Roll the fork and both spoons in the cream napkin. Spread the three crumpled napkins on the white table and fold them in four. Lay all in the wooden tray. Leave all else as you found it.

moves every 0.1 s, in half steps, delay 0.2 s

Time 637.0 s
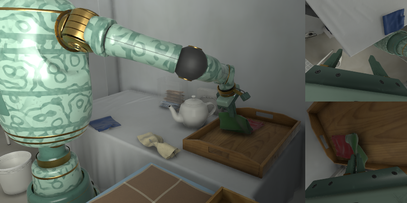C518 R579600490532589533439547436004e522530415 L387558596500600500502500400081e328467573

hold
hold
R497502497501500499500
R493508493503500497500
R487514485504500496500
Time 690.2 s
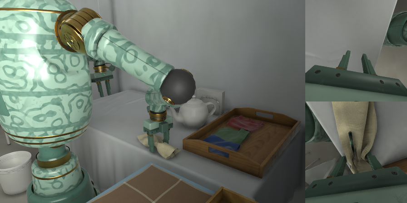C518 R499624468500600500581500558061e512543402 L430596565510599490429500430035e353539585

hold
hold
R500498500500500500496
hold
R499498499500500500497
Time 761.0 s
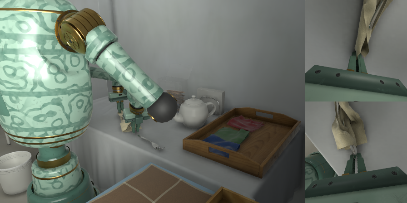C518 R473623510487593535594500535009e502564422 L447625570502600495408500462004e376553576

hold
hold
hold
hold
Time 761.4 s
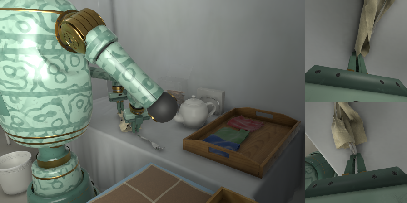C518 R473623509487593535594500535009e502563422 L447625570502600495408500462004e376553576

hold
hold
R500498500500500500505
hold
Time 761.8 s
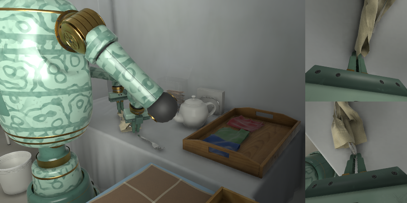C518 R473623509487593535594500535009e502563422 L447625570502600495408500462004e376553576

hold
hold
hold
R499500499500498500505
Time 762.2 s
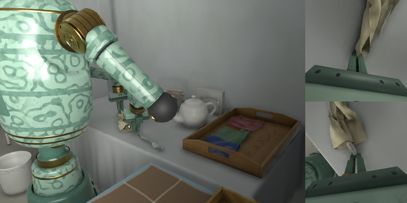C518 R473623509487593535594500535008e502563422 L447625570502600495408500462004e376553576

R500500497
R501498496
R501498496
R503498494
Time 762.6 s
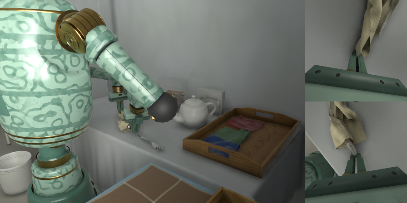C518 R473623509487593535594500535007e502563422 L447625570502600495408500462004e376553576

R503498494500498500500
R504496493
R504496493500498500500
R504496493500496500500
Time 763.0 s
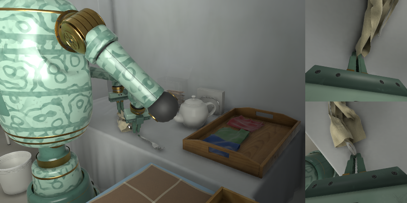C518 R474623508487593535593500536007e503563421 L447625570502600495408500462004e376553576

R505496491
R505496489501498501500
R505498489501498501500
R505498491500496500500
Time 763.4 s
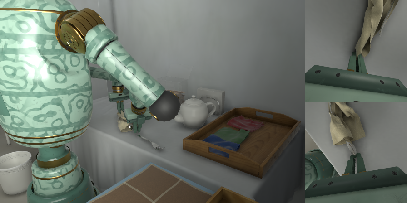C518 R475622507486593535593500537007e504561419 L447625570502600495408500462004e376553576

R507496490
R507496490500498500500
R507498490500498500500
R505498491500496500500
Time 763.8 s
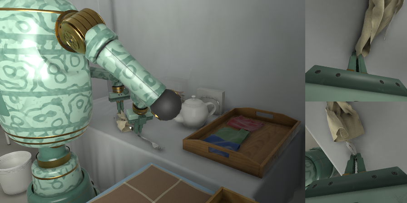C518 R476622504485593534592500539007e505560417 L447625570502600495408500462004e376553576

R507498493
R507498493
R508498491500498500500
R505498491500496500500
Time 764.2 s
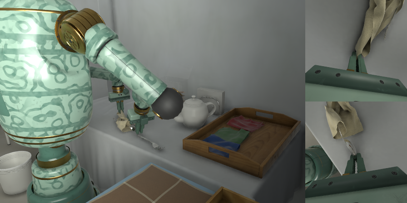C518 R478621503485593534591500541007e506558415 L447625570502600495408500462004e376553576

R507498493
R508500491500498500500
R510500490500498500500
R510500490500496500500
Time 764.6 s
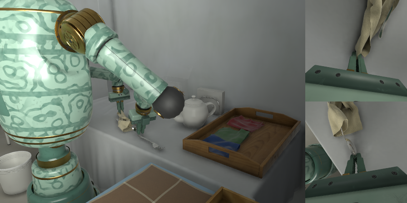C518 R479621501484593534591500542007e506557414 L447625570502600495408500462004e376553576

R510500490
R510498490500496500500
R511498488
R511500488
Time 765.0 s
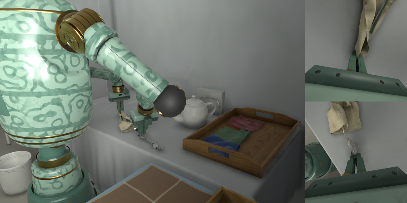C518 R481621499483593534590500544007e507556412 L447625570502600495408500462004e376553576

R511500488499496499500
R511500488
R511500488500496500500
R508500491
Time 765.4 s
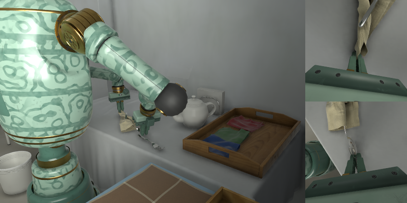C518 R483621497483593534589500545007e508554410 L447625569502600495408500462004e376553576

R508498491500498500505
R510498490500498500500
R508500491500498500500
R507500493500498500500
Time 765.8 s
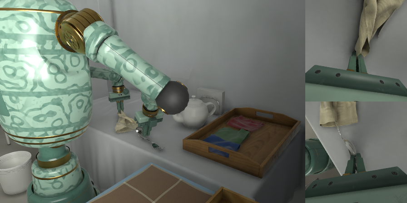C518 R486621495482593533588500547006e509552409 L447625570502600495408500462004e376553576

R507500493
R507500493500498500500
R506500494
R506498494499498499500
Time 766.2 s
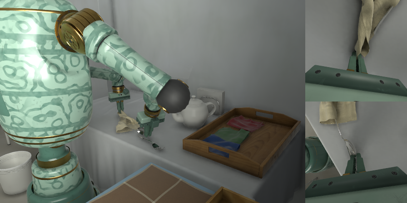C518 R487621494482593533588500548006e509551407 L447625570502600495408500462004e376553576

R504498496
hold
R501500499
hold
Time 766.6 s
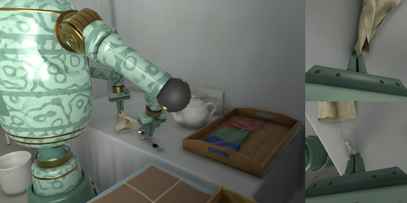C518 R489621493482593533587500549006e510550406 L447625570502600495408500462004e376553576

hold
hold
hold
hold
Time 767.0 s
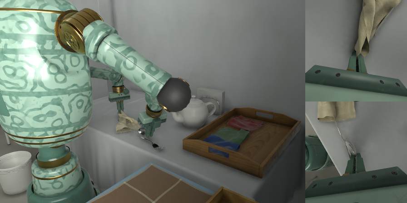C518 R489621492482593533587500549006e510549406 L447625570502600495408500462004e376553576

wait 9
R501500499
R503500497
R504500496
R504500496
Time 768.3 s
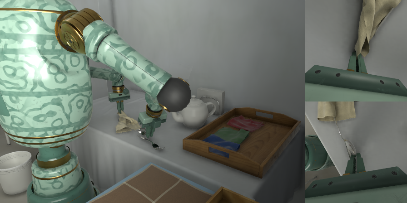C518 R489621492481593533587500549006e510549406 L447625570502600495408500462004e376553576

R504500496500502500500
R506498494
R507498493
R507500493
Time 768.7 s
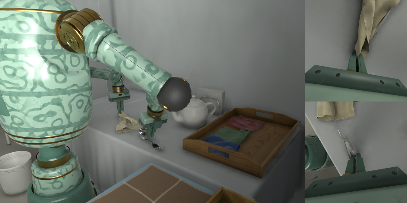C518 R490621491482593533587500548006e510549405 L447625570502600495408500462004e376553576

R507500493500502500500
R507500493
R507498493500502500500
R510498493500502500500
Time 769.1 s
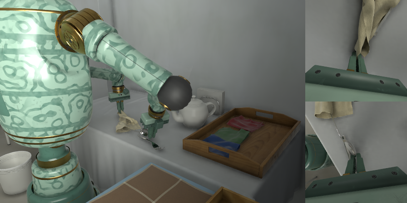C518 R492621490482593533588500548006e510548404 L447625570502600495408500462004e376553576

R510500493499502499500
R508500491500502500500
R510500490500502500500
R511500488
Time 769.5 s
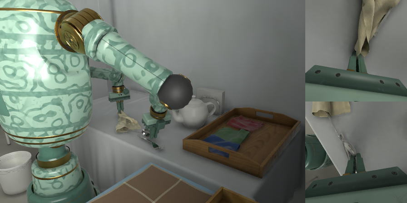C518 R493621488482593533589500546006e510546403 L447625570502600495408500462004e376553576

R510500490499502499500
R511500491499504499500
R511500491
R511500488500502500500
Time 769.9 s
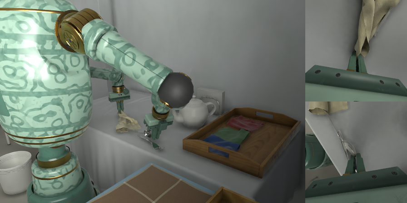C518 R496621486483593533589500545006e510545401 L447625570502600495408500462004e376553576

R511500488
R513498490500502500500
R511498491
R511500491500502500500
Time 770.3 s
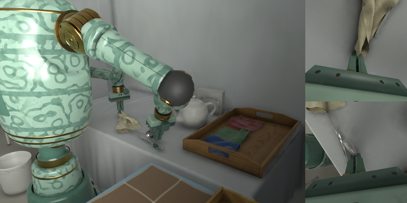C518 R498621484483593534590500544006e510543399 L447625570502600495408500462004e376553576

R513500490500504500500
R513500490
R513500490500502497500
R514500488
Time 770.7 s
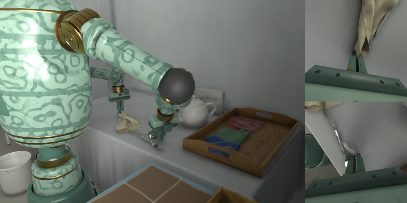C518 R501621482484593534591501542006e511541398 L447625570502600495408500462004e376553576

R518500487499502499500
R521500487
R521500487500502500500
R521500487500504500500
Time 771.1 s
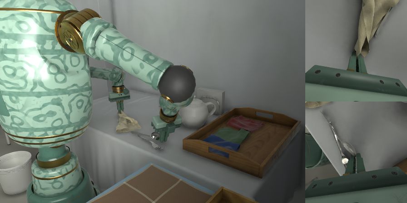C518 R504621480485593534591500541006e511540396 L447625570502600495408500462004e376553576

R518500487
R514500488499502499500
R511500491
R508500494
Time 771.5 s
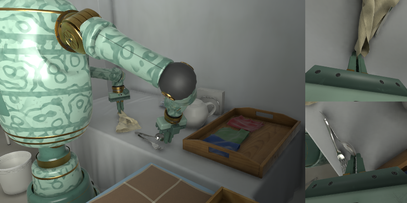C518 R508621477485593535592500539006e511537395 L447625570502600495408500462004e376553576

hold
hold
hold
R500500500500502500500
R499500501499502501500
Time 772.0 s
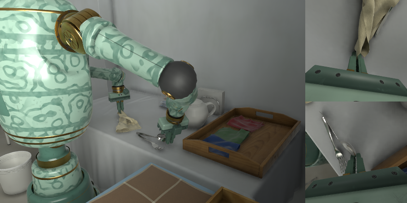C518 R510621476485593535592500539006e511537394 L447625570502600495408500462004e376553576

R499500501497504506500
R499500504495504509500
R497500506495506511500
R497500509495508511500
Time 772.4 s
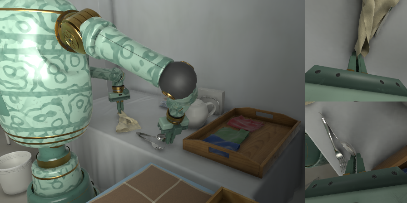C518 R510622476484593534593503536006e511537394 L447625570502600495408500462004e376553576

R497500506493508513500
R497500506495508514500
R497500509495508514500
R497500509495506511500
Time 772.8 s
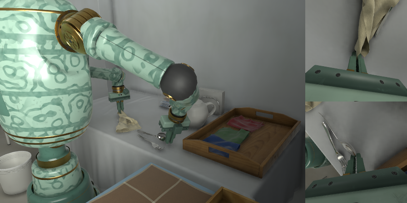C518 R509622478477592530594513531005e512539397 L447625570502600495408500462004e376553576

R497500506493506510500
R497500506495506509500
R497500503496504507500
R499500501
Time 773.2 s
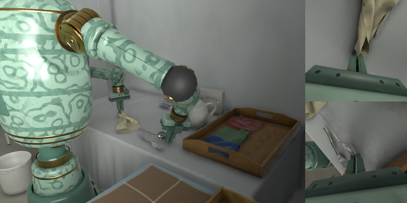C518 R509622479471591528594523525005e512540400 L447625570502600495408500462004e376553576

hold
hold
R500498500500500500510
R501498501500500500518
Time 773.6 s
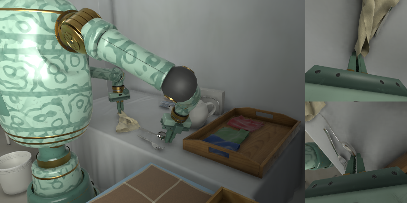C518 R509622480469591527594525524005e513541401 L447625570502600495408500462004e376553576

R504496501
R506496503500500500509
R507496501
R507496501500500500509
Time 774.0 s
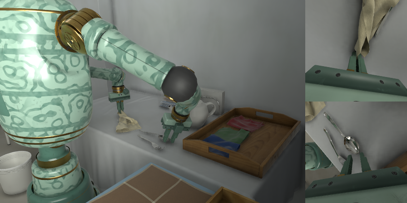C518 R509622480469591527594525524033e513541402 L447625570502600495408500462004e376553576

R507496501
R507498501500500500508
R504498501
hold
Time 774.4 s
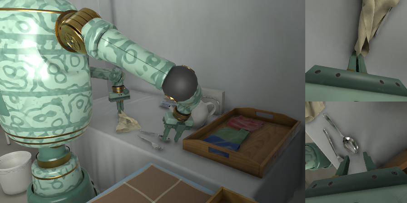C518 R511621480469591527594525524050e513541402 L447625570502600495408500462004e376553576

R500498500
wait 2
R499490499500500497503
R499478499500500494504
R496466499500498489500
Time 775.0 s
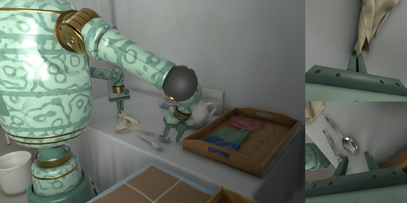C518 R511621481469591527594525524049e513541402 L447625570502600495408500462004e376553576

R496458499500496486500
R494460500498496487500
R494468500498496490505
R490482502498496490500
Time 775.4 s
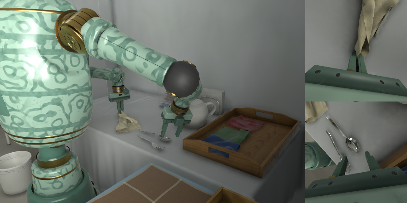C518 R511615480475593526595518525053e514537400 L447625570502600495408500462004e376553576

R486490506500496492503
R478494512498496493500
R472496518498496496504
R465496525498496496500
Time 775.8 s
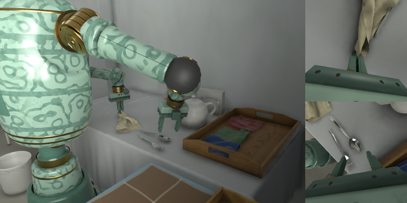C518 R509610481481595525595511528061e514535399 L447625570502600495408500462004e376553576

R460496528498496493503
R455496532498496493500
R453496535498496496504
R448496536498496496500
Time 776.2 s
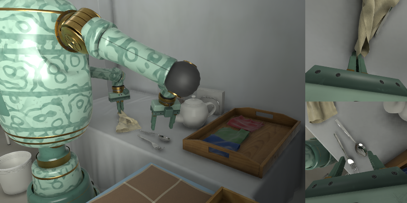C518 R502609486485596523595508530069e515539403 L447625570502600495408500462004e376553576

R447496538497496494503
R447496541498496496500
R449496539498496496504
R451496536498498496500
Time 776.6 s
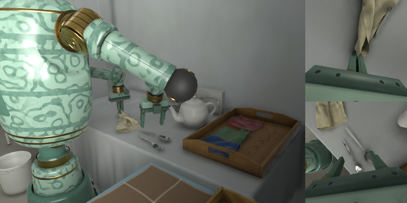C518 R491609494488597521594505533076e514545413 L447625570502600495408500462004e376553576

R454498536498498496503
R457498533500496497500
R460498531500496497504
R467498526
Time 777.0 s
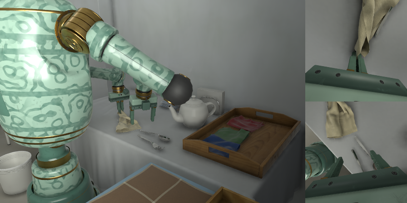C518 R481608502490598520594502535083e513551424 L447625570502600495408500462004e376553576

R472498520500500497503
R481498515
R486498509
hold
